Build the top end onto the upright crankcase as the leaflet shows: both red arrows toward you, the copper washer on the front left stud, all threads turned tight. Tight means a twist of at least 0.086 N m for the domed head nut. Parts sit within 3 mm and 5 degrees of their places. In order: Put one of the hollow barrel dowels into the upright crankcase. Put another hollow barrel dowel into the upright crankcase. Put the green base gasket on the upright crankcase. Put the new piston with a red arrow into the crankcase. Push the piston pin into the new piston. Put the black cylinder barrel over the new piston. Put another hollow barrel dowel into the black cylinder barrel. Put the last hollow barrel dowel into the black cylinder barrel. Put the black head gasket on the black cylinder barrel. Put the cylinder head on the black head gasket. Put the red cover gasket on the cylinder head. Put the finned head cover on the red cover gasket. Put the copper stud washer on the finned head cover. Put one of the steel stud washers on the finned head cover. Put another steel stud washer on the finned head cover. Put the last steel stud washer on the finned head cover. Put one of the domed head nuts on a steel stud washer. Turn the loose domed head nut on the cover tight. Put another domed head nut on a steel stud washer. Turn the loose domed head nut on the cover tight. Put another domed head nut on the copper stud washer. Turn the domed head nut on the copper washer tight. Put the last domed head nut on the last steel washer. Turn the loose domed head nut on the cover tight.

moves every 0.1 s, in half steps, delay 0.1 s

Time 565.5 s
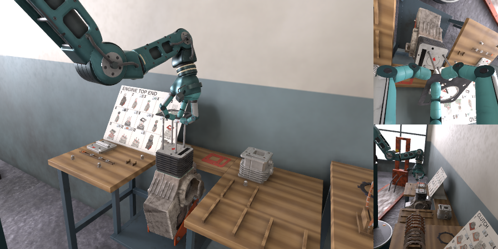C518 R496558437479596520427471562022t500482635i517510636m483510636e453510387

hold
hold
R500500500
hold
R500504498
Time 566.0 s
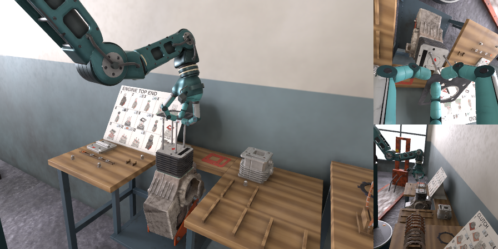C518 R497558436478596520427471562022t500482635i517510636m483510636e454510387

R500508500502500502500
R500514500
R500516500502502502500
R498518500
R500516500
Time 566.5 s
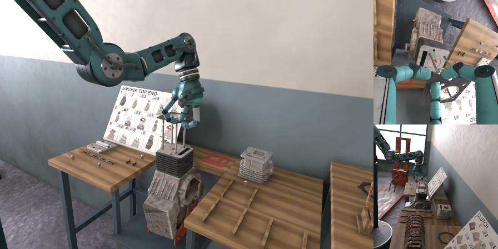C518 R497561436477595521428469562022t500482635i517510636m483510636e454511386

R500516500
R500514498
R500512500i496499499
R500508500
hold
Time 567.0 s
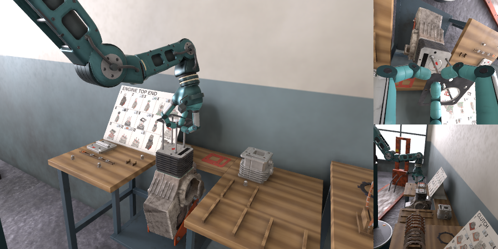C518 R497565436477595521428469562022t500482635i517510636m483510636e454511386

hold
Ri496499498
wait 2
R500498500496498498500
R500496502490498496500
R500498502490498496500
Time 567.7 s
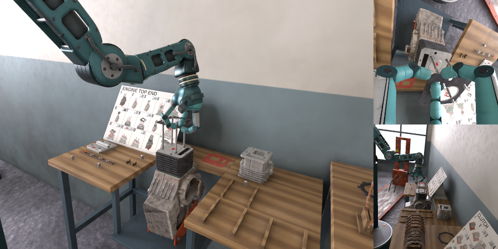C518 R497565436478596519427471562021t500482635i517510637m483510636e454511386

R500502502492498496500
R498506502494498498500
R498508500i496498497m504497497
R498510500i496498497
R498510498i496498497
